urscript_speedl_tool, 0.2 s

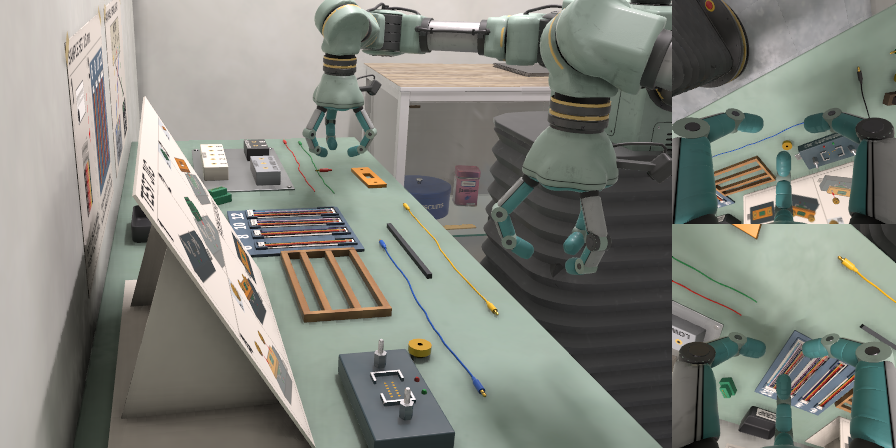R 10 344 1310, -1 100 2, 20 2 -98, 45, tips 0 -30 133, 26 15 133, -26 15 133. L 252 306 737, 0 100 0, 27 0 -96, 49, tips 0 32 133, 28 -16 133, -28 -17 134. Base. Camera 446, 1 35 94, 100 -3 0

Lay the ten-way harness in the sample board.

speedl(in_tool([0.066, -0.067, -0.015, 0.00, 0.00, 0.00]), a=5) # right
rq_move(175) # right
set_thumb([0.000, 0.000, 0.000]) # right
set_index([0.000, 0.000, 0.000]) # right
set_middle([0.000, 0.000, 0.000]) # right
speedl(in_tool([0.001, -0.002, -0.001, 0.00, 0.00, 0.00]), a=5) # left
rq_move(167) # left
set_thumb([0.000, 0.000, 0.000]) # left
set_index([0.000, 0.000, 0.000]) # left
set_middle([0.000, 0.000, 0.000]) # left
set_base([0.000, 0.000, 0.00])
